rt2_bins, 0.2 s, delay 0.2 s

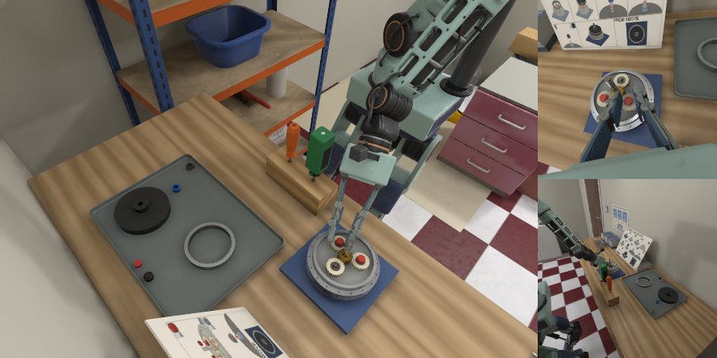R 514 200 106, 66 27 -70, 37 -93 -1, 24. Base. Camera 874 339 697, -46 -45 -77, -72 69 2

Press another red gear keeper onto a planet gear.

0 128 128 147 128 128 128 215 128 128 128
